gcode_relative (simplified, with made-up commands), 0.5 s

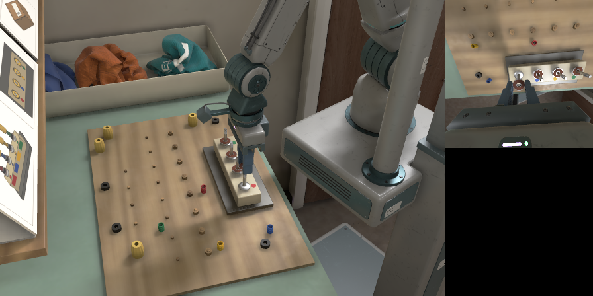R 123 364 122, 0 -1 -100, 93 -36 0, 25. Base. Camera -543 916 867, 63 -46 -63, -59 -81 0

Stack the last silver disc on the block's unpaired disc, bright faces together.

G91 G1 X0.1 Y-0.3 Z-4.8 A0.0 B0.0 C0.0 S20.0
